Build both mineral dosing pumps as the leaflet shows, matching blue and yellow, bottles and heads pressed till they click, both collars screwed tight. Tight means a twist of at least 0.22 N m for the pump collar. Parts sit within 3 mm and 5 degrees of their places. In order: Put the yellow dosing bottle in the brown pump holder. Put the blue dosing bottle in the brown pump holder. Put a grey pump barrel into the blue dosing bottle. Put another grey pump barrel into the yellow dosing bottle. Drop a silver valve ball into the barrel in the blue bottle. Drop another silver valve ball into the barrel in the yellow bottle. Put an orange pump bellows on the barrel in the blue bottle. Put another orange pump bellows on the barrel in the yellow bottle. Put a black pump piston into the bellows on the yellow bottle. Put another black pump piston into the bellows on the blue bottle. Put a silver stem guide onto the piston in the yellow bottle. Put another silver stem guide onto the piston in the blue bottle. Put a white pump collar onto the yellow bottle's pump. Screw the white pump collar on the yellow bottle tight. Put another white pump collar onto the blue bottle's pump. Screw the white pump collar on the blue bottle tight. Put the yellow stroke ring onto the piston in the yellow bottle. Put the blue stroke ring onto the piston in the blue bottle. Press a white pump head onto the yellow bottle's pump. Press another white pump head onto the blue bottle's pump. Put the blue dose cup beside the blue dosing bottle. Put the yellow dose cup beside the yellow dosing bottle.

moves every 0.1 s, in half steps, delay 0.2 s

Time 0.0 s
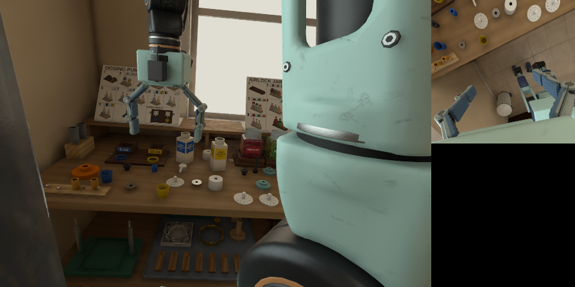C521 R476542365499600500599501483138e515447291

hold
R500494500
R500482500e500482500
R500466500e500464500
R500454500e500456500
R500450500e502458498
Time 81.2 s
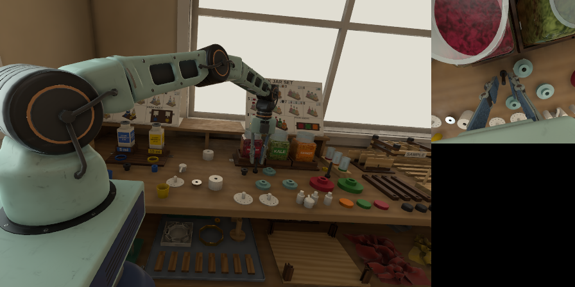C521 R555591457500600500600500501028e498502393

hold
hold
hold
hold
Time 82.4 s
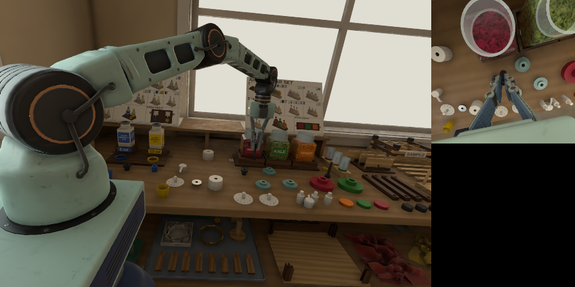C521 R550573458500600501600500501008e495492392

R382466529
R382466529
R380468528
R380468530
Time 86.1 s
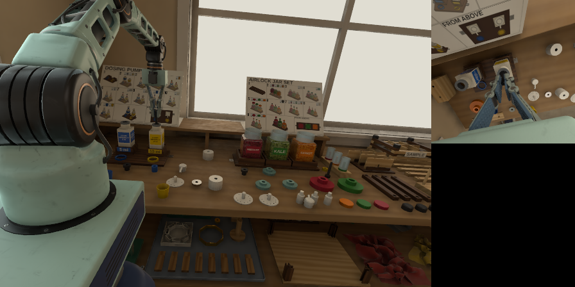C521 R441555483500600500600500501008e436472397

hold
R500500500500500500519
hold
hold
hold
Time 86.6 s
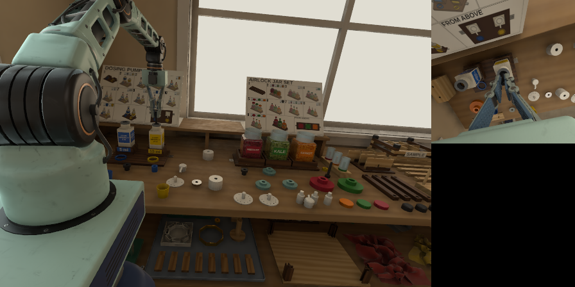C521 R441555483500600500600500501012e436472397

hold
hold
R500488500
R500470500
R515450496502500500500
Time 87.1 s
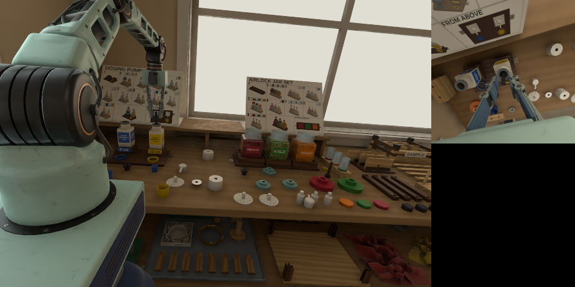C521 R441555483500600500600500501028e436472397

R542434489504502500500
R573442482506502501500
R598476473506502499500
R614500471506502499500
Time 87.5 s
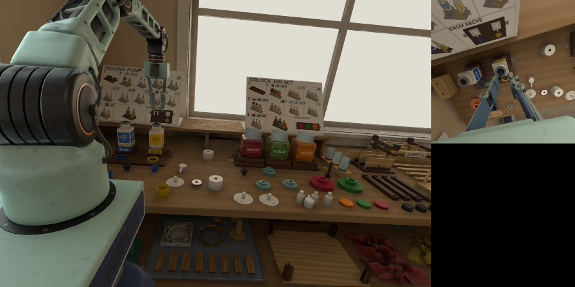C521 R445545482500600502600500500028e438467394

R616508469506502501500
R618508469506502501500
R616508469506502499500
R614506469506502499500
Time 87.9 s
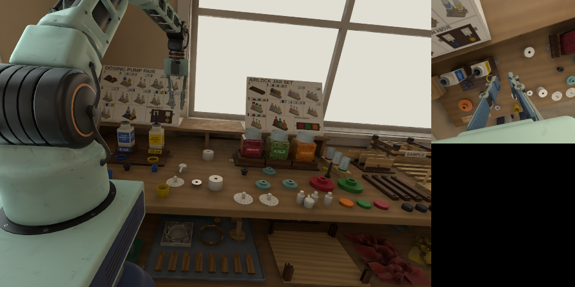C521 R469543476500600507600500499028e447459388

R616508469506502499500
R618508469506502499500e543498491
R616508469506502499500
R616508469508504499500
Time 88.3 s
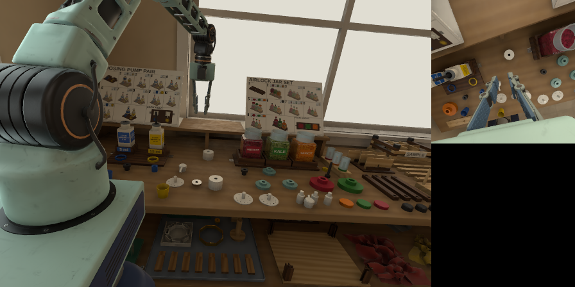C521 R494544470500599512600500497028e458456384

R616508469508504499500
R618508469506502499500
R618508469506502499500
R616508469508502499500
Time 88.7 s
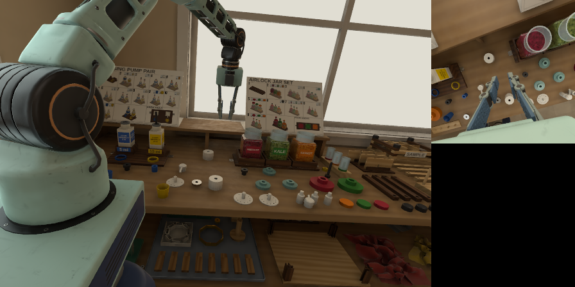C521 R520546463501599517600500495028e470457383

R616508469508502499500
R616508469508504499500
R616510469506504499500
R614508471506502499500
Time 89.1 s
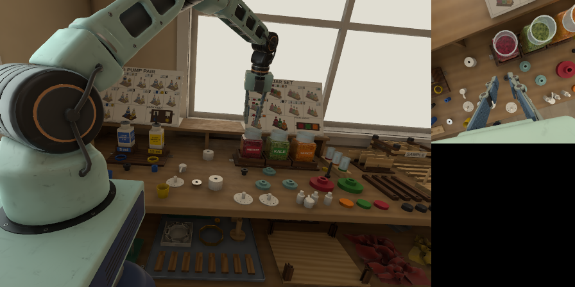C521 R546548457501597522600500494028e485463381

R612508473508502499500
R596508475508502499500
R569506482506502499500
R539502492
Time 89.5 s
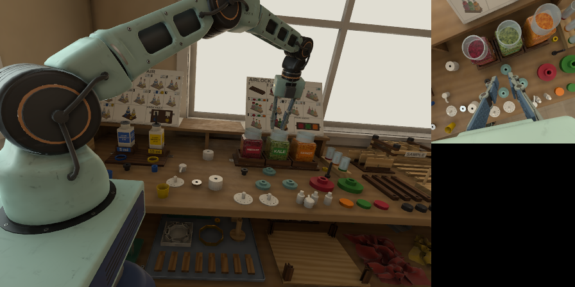C521 R572549451502596527600501492028e502476378

R516500498
hold
hold
hold
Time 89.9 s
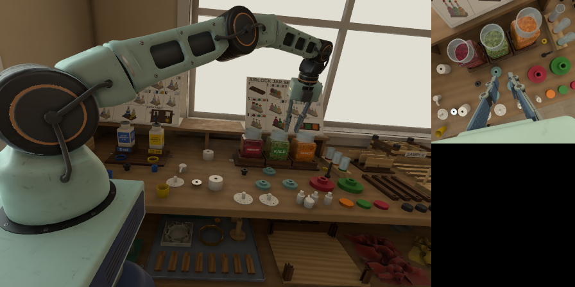C521 R582550448502596529600501491028e510486376

B500497500
B500492500
B500487500
B500482500
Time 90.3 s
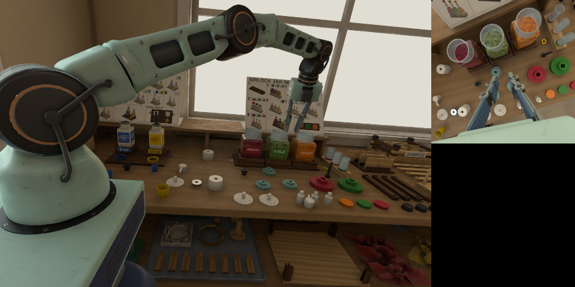C521 R582550448503596529600500491028e510485376

B500477500
B500473500
B500470500
B500467500
